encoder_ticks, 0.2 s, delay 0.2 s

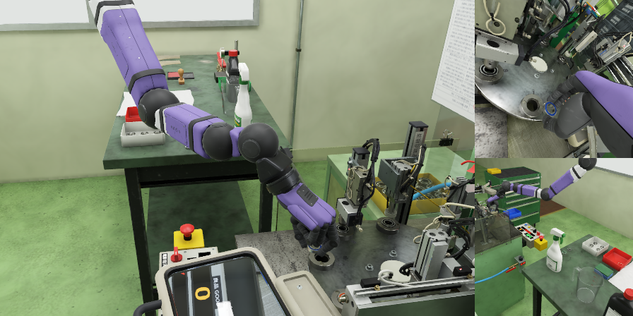R joints -30 38 62 -28 -60 8, 552 424 155, 2 3 -100, 63 78 4, 23, tips 15 29 122, 24 68 123, 6 67 122, -8 29 65, -17 31 57. Torso joints 400. Base. Camera 1146 183 668, -88 13 -46, 14 99 1
1710,2485,2750,1734,1367,2135,23,15,29,122,24,68,123,6,67,122,-8,29,65,-17,31,57,400,0,0,2048

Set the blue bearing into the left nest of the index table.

1687,2483,2737,1780,1382,2109,9,16,39,119,23,62,122,6,63,121,-8,29,63,-16,31,57,400,0,0,2048
